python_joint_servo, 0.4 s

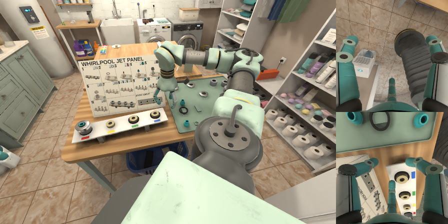R joints 87 92 -85 113 -125 112 68, 331 -511 117, 0 0 -100, -11 99 0, 66, tips 0 -41 146, 35 20 146, -35 20 146. L joints 110 25 -91 95 -110 117 -58, 483 88 261, 0 0 -100, 0 -100 0, 142, tips 0 82 147, 71 -41 147, -71 -41 147. Torso joints 380. Base. Head -59 45. Camera 67 -72 557, 36 -61 -71, -86 -51 0
right.servo_j([1.525, 1.606, -1.489, 1.975, -2.190, 1.953, 1.194])
right.gripper.move(0.066)
right.move_thumb(0.000, -0.041, 0.146)
right.move_index(0.035, 0.020, 0.146)
right.move_middle(-0.035, 0.020, 0.146)
left.servo_j([1.927, 0.431, -1.594, 1.662, -1.925, 2.047, -1.013])
left.gripper.move(0.142)
left.move_thumb(0.000, 0.082, 0.147)
left.move_index(0.071, -0.041, 0.147)
left.move_middle(-0.071, -0.041, 0.147)
torso.move(0.380)
base.move(0.000, 0.000, 0.000)
head.move(-1.034, 0.785)

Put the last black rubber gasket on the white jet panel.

right.servo_j([1.511, 1.778, -1.588, 1.874, -2.146, 1.797, 1.262])
right.move_middle(-0.036, 0.020, 0.146)
left.servo_j([1.928, 0.430, -1.593, 1.657, -1.926, 2.052, -1.020])
torso.move(0.378)
